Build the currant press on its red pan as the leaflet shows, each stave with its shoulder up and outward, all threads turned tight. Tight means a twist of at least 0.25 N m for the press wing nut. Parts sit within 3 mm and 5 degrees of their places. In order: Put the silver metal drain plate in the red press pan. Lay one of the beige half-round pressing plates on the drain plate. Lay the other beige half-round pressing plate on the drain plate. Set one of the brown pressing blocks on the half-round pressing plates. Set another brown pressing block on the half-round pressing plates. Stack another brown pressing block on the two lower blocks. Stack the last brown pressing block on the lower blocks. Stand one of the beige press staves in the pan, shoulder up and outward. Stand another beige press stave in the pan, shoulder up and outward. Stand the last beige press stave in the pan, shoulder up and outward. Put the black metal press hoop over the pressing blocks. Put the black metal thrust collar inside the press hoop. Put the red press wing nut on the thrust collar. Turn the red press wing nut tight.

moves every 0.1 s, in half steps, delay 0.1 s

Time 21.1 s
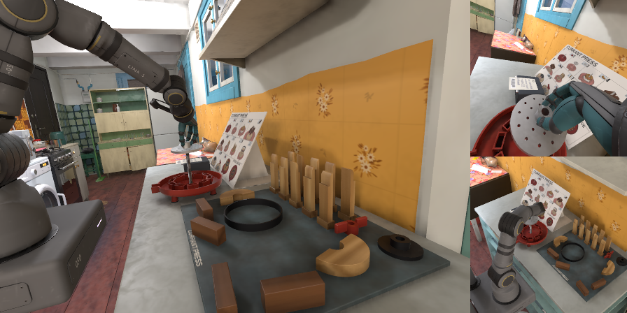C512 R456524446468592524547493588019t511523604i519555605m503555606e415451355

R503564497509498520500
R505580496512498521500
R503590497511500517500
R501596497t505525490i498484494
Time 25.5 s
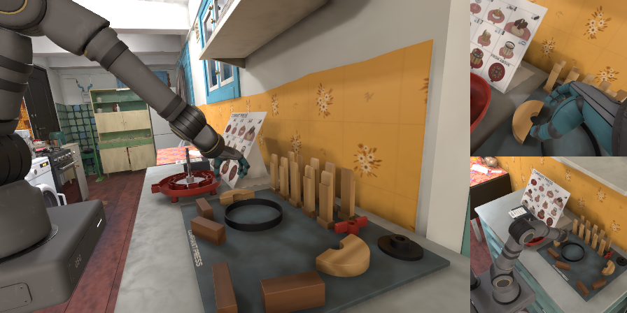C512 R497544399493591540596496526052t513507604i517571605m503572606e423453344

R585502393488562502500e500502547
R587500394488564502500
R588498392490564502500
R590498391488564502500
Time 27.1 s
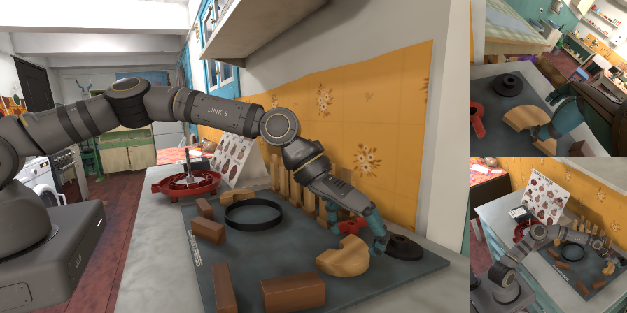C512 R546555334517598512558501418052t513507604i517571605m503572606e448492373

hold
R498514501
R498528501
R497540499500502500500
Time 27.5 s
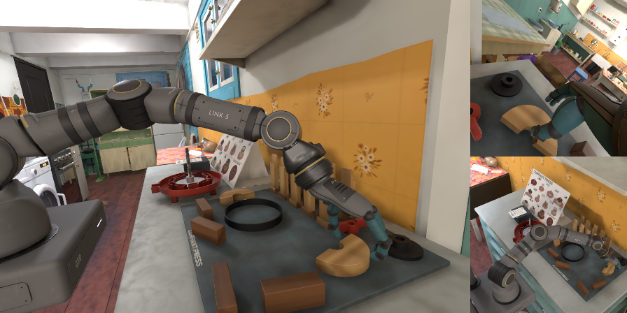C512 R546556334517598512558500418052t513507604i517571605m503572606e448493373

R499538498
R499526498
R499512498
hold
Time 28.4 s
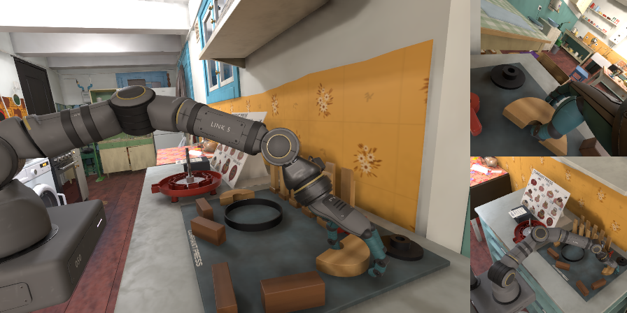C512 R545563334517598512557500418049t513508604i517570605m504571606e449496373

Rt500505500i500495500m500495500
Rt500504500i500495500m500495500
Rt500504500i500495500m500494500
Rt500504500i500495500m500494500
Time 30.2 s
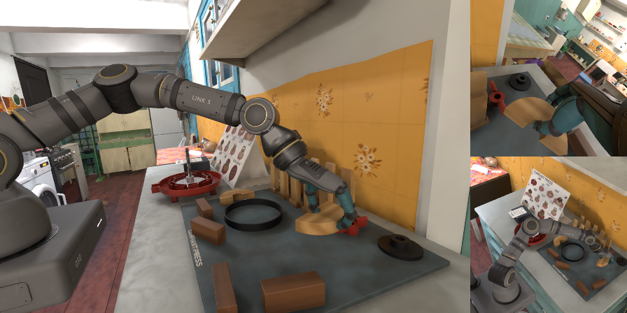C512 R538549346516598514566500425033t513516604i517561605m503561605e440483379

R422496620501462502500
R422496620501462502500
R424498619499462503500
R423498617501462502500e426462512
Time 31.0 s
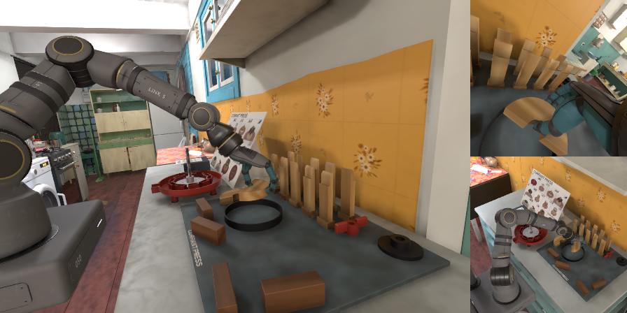C512 R511547386509598519592499461033t513516604i517561605m503561605e414466386

R426498618501460502500
R425498616501462502500
R423496617501462502500
R423496617501462502500
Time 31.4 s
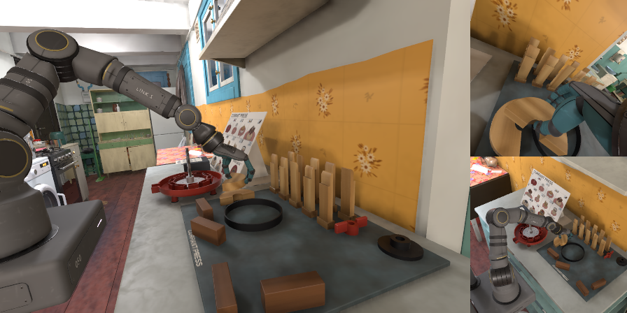C512 R498547406504598520598500483033t513515604i517561605m503561605e405463385

R424496619500462500500
R426498618500462500500
R426498618502462499500
R425498616501462502500
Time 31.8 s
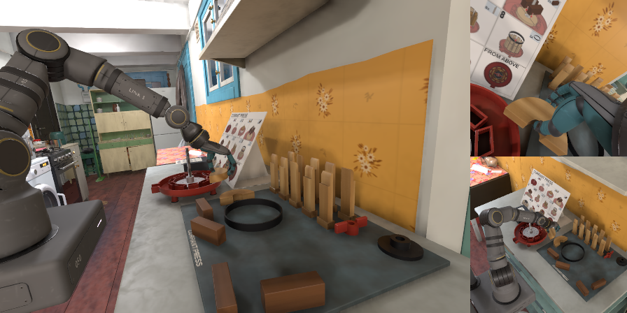C512 R485547427500598520600499505033t513516604i517561605m503561605e398462386

R428496613501464502500
R433498603501466502500
R449508578502474499500
R469516549502482499500
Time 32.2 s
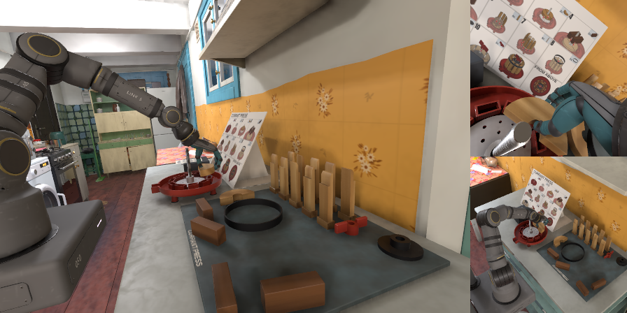C512 R473547445495598520597500525033t513515604i517561605m503561605e395463387

R485514524
Ri500486497m501493499
hold
hold
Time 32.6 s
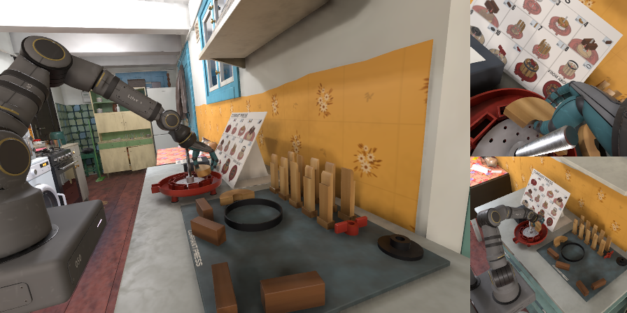C512 R470549450494598520595499531033t513516604i517561605m503561605e395464388

hold
R504508499499498504500
R505518502500496506500
R507522502
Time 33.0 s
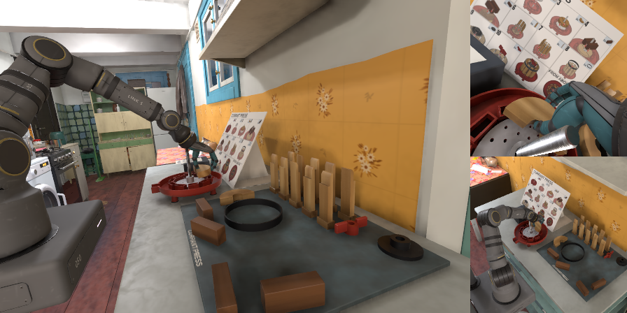C512 R470550450493598520595500531033t513515604i518561605m504561606e395464388

R504520501499498504500
hold
R501504497501500502500
hold
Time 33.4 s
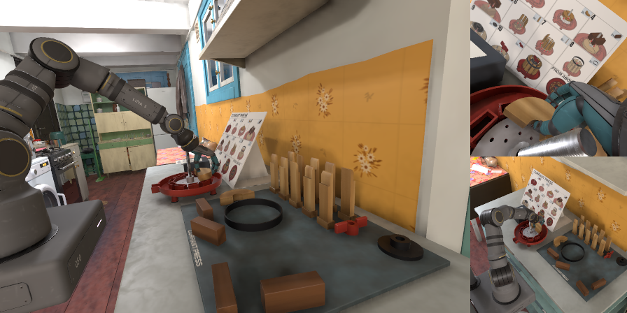C512 R470552451491598519595503532033t513515604i518561605m504561606e398465389

hold
hold
Rt500511498i500493499m500496499
Rt501500500i500499500m500499500
Rt500499500i500501500m500501500
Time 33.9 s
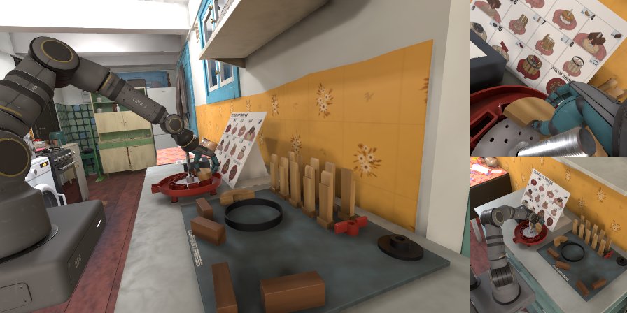C512 R470552451491598520595503532033t512515604i518561605m504561606e399465389

Rt500499500i500502500m500502500
Rt500499500i500502500m500503500
Rt500498500i500503500m500503500
Rt500493500i500507500m500508500
Rt500495500
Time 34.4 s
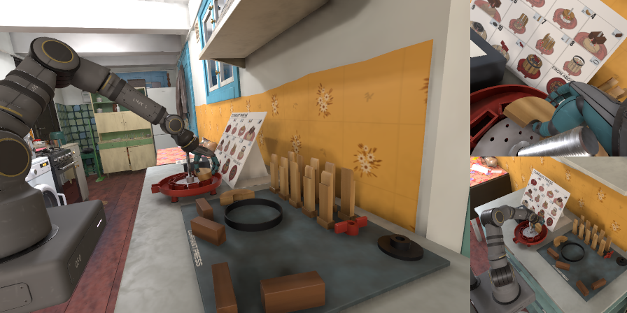C512 R470553451490598520595503532039t513512604i518564605m503564606e399465389

hold
hold
R502490499
R502476499
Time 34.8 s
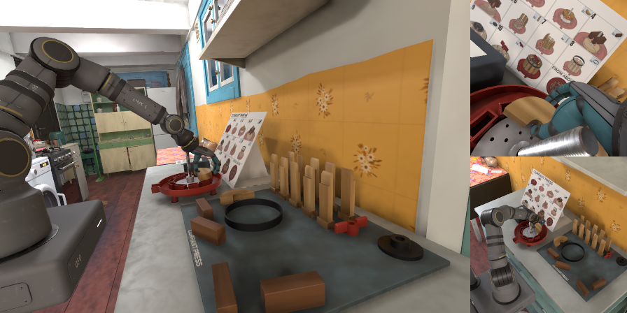C512 R470553451490598520595503532050t513508604i518570605m503571606e399465389

R518466504495500498500
R548466515482500492500e489536536
R575480524472502487500
R586496531469502484500
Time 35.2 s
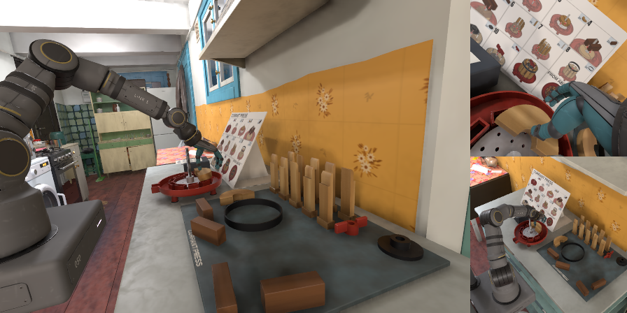C512 R475548452493599515595502532050t513508604i518570605m503571606e398466390

R568516524474502486500
R538534510m500499500
R506536498
R482524492
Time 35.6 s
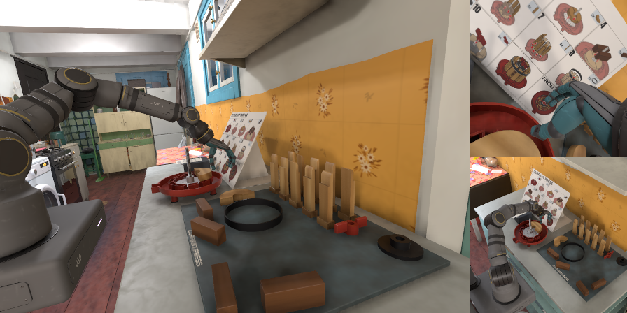C512 R485551455499600500595501531050t513508604i518570605m503571606e401479399

R471510489
R468502488
R470500487
R478498491
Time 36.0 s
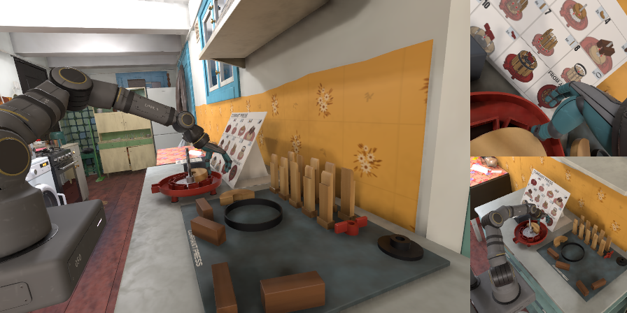C512 R480553454500600501595500531050t513508604i518570605m503570606e398478399

R487500492
hold
R501500497
R507498502
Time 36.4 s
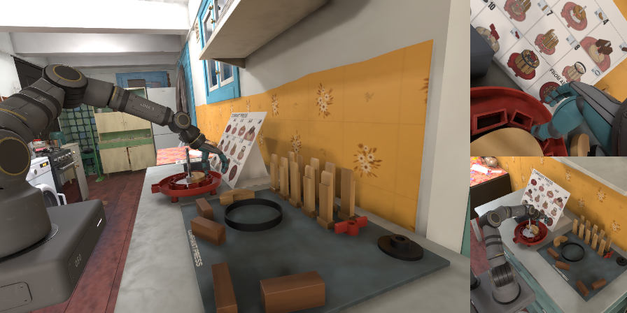C512 R478553453500600501595500531050t513508604i518570605m503570606e395477399

R510498503
hold
R502500499
R497500497
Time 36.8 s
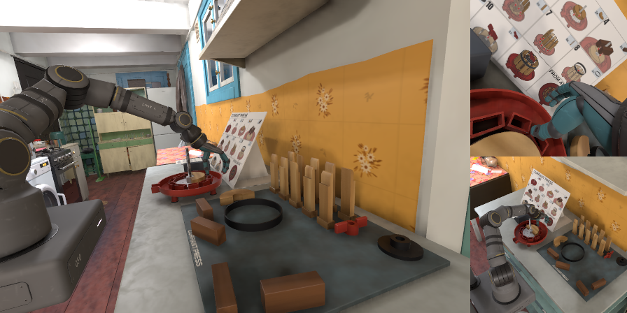C512 R479553453500600500595500531050t513508604i518570605m503570606e396477399

R494500496
hold
hold
hold
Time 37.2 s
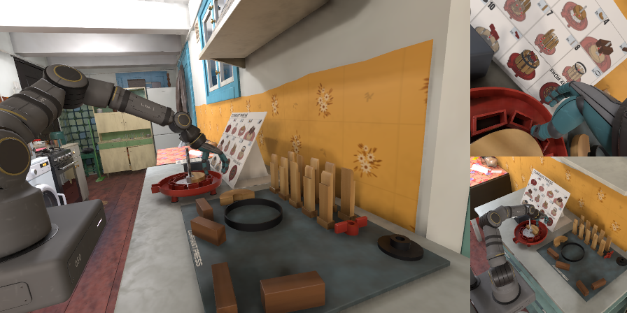C512 R478553453500600501595500531050t513508604i518570605m503570606e396477399

R506480500
R512464498500502500500
R514454480500516500500
R513460455500536500500
R508476429498554501500
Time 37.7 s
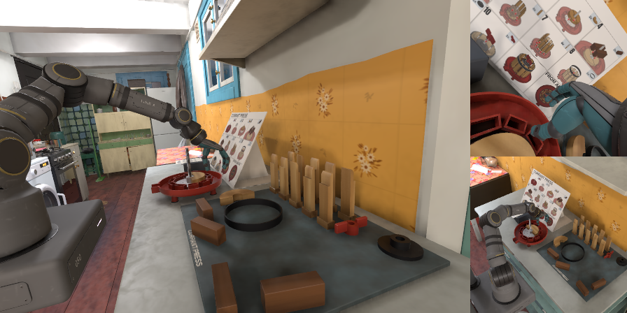C512 R479549453500600501596500529050t513508604i518570605m503570606e396476398

R505490415498566501500
R505502407498572501500
R504506405500574500500e468538518
R507508406500574500500e479540518
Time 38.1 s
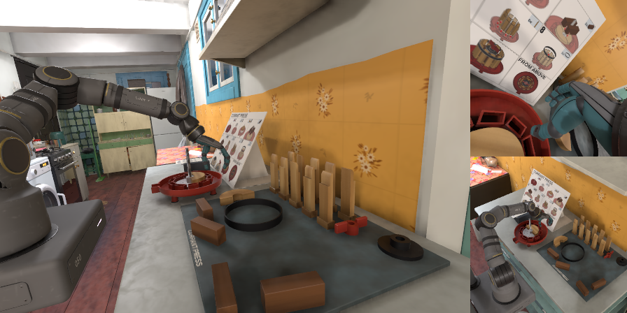C512 R480546440499600500600501495050t513508604i518570605m503570606e390478399

R512510409500576500500e494540519
R520512414498576501500
R531516421498574501500
R547524441498572501500
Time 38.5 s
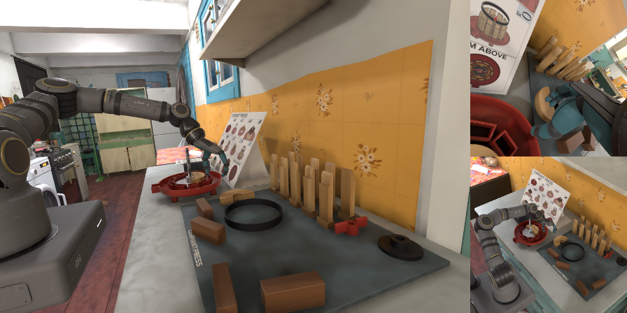C512 R482548425500600501588501453050t513508604i518570605m503570606e388484402

R561530457498566501500
R557538475498552501500
R543538484500534500500
R523526494500518500500
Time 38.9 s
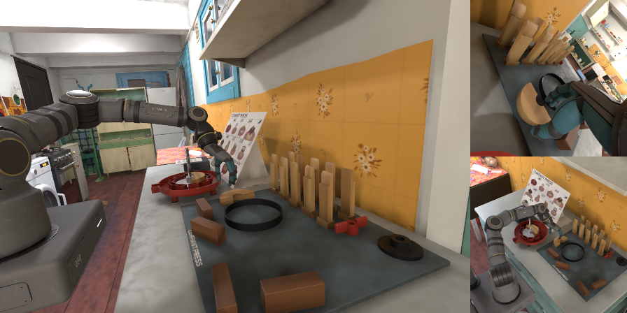C512 R491552417500600500564500423050t513508604i518570605m503570606e400493405

hold
R504502499
hold
hold
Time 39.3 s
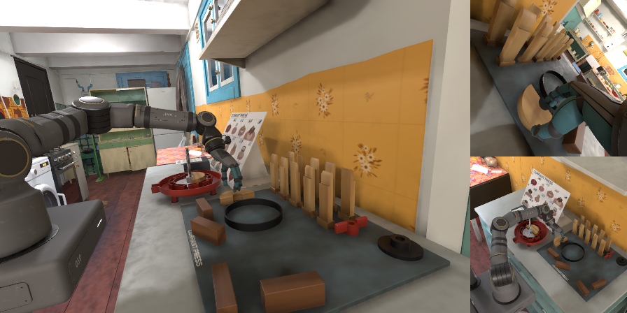C512 R493556416500600500557500418050t513508604i518570605m503570606e405496405

R501514497
R502526499500498500500
R502538499
R500536500
R499526498
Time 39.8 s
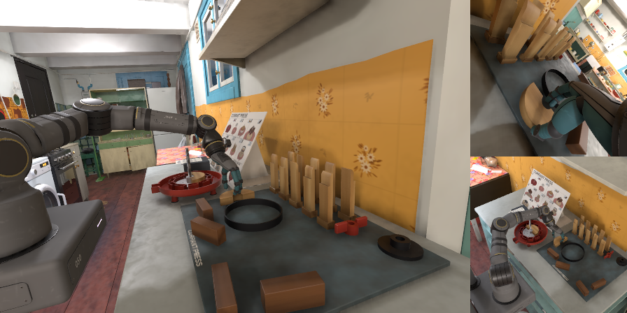C512 R494559416500600500558500418050t513508604i518570605m503570606e405497406

R499512498502500499500
hold
hold
hold
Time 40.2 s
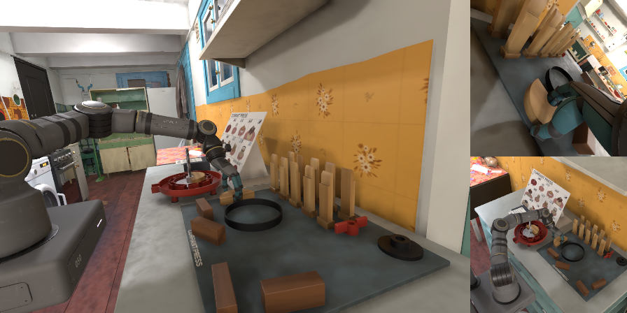C512 R493563416500600500558500419050t513508604i518570605m503570606e405499406

Rt500505500i500495500m500495500
hold
Rt500505500i500495500m500494499
R501500497t500504500i500495500m500494499
Rt500504500i500495500m500494500
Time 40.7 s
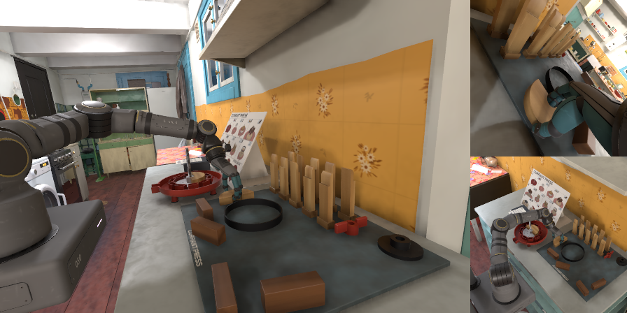C512 R493563416500600501558500419041t513512604i518566605m504566606e405499406

Ri500497500m500499500
Rt501513498i500493499m500498499
Rt501522495i499488497m500496498
Rt501522495i499487497m500494498
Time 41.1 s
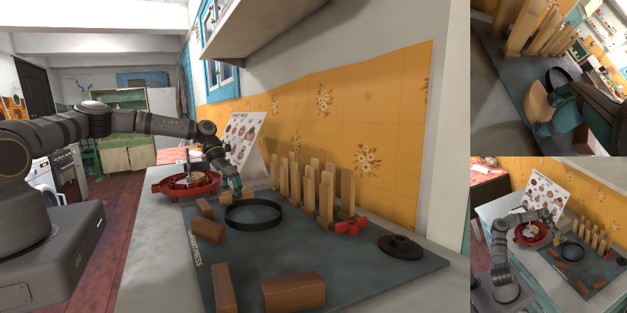C512 R493563416500600501558500419038t513513604i518564606m504564605e405499406

Rt502523495i500485497m500491498e510476492
Re522456486
Re530442478
Re534444475
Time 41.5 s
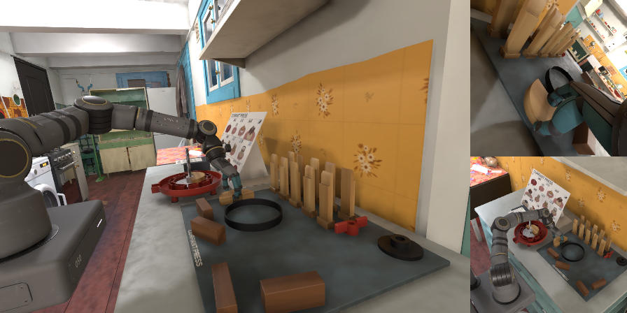C512 R493563416500600500558500418035t513515604i517563605m504563605e406496405

R500494500e531450474
R500476500e520458478
R495456498500498500500e500458481
R469436496500488500500
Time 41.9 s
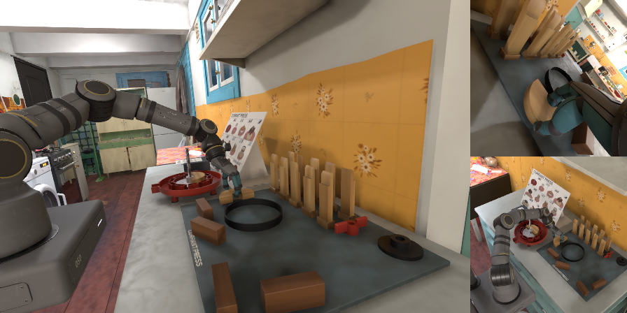C512 R493560416500600501558500419035t513515604i517563605m504563605e411485400

R436430493500474500500
R397440492500460500500
R371456489500450500500
R355468488498444501500
